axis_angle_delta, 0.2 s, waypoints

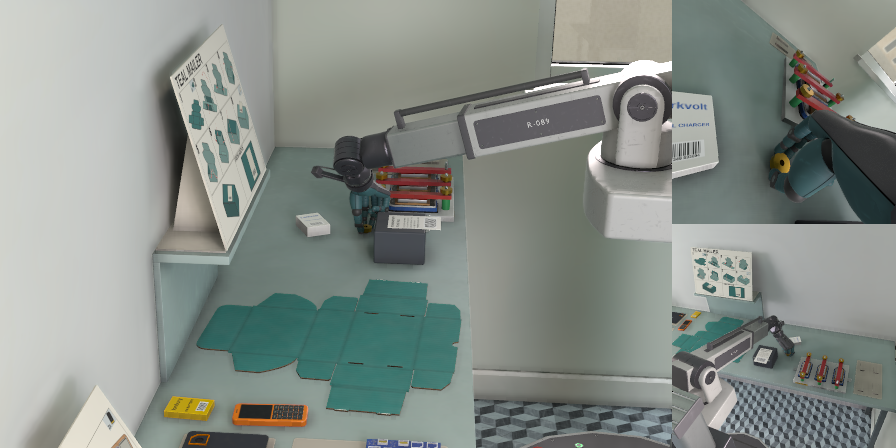R 624 -163 18, -1 0 -100, -26 -97 0, 21, tips 16 29 122, 24 64 123, 6 67 123, -8 30 73, -17 31 65. Base. Camera 250 2149 941, 17 -91 -37, -98 -19 0

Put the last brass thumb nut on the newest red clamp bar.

position: 0.0 0.0 0.0; gripper: 0.6; thumb: 0.1 1.4 -0.4; index: -0.1 -0.6 -0.2; middle: -0.1 -0.9 -0.3; ring: 0.0 -0.1 -0.4; little: 0.1 0.0 -0.4
